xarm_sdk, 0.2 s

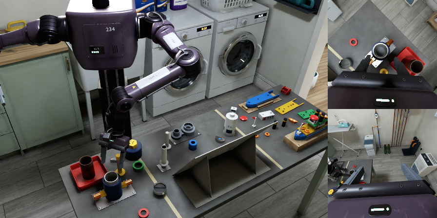R 511 -384 476, 78 35 -52, 41 -91 0, 110. L 519 7 166, 35 -17 -92, -44 -90 0, 68. Base. Camera 1372 111 1107, -78 9 -62, 11 99 1
right.set_servo_cartesian([511.1, -384.4, 476.1, 179.8, -58.5, 24.6])
right.set_gripper_position(850)
left.set_servo_cartesian([518.7, 6.6, 166.2, 179.9, -22.8, -26.3])
left.set_gripper_position(526)
base.move(0.0, 0.0, 0.0)

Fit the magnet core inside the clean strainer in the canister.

right.set_servo_cartesian([510.5, -383.8, 476.5, 179.7, -58.4, 24.7])
left.set_servo_cartesian([474.7, 18.1, 169.6, 180.1, -22.3, -27.4])
base.move(0.0, 0.1, 0.0)
